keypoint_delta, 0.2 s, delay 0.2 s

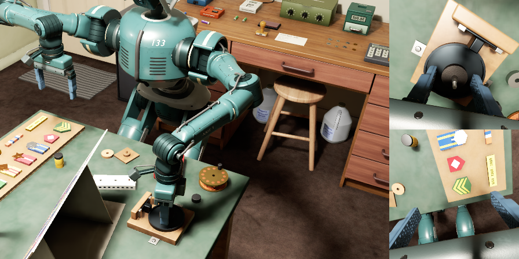R -389 746 1249, 0 100 0, -90 0 43, 110. L -28 882 876, -1 100 0, 13 0 99, 54. Base. Camera 1707, 3 57 82, 100 -5 0

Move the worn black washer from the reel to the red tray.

R500500500 L500500500497500475503500525 B500500500
